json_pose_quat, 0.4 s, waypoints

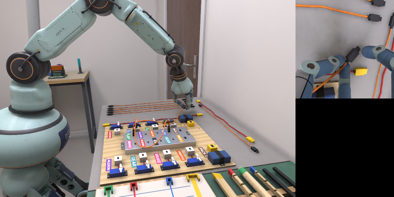R 611 -14 42, 27 20 -94, 91 -39 18, 20, tips 0 -9 147, 33 19 147, -7 4 147. Base. Camera 302 -831 367, 15 94 -31, 98 -17 -4
{"arm": {"position": [0.611, -0.014, 0.042], "rotation": [0.005, -0.815, -0.554, -0.169], "gripper": 0.020, "thumb": [0.000, -0.009, 0.147], "index": [0.033, 0.019, 0.147], "middle": [-0.007, 0.004, 0.147]}, "base": [0.000, 0.000, 0.000]}

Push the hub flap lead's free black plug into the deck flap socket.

{"arm": {"position": [0.610, -0.016, 0.050], "rotation": [0.012, -0.812, -0.530, -0.245], "thumb": [0.000, -0.008, 0.147], "middle": [-0.007, 0.003, 0.147]}}
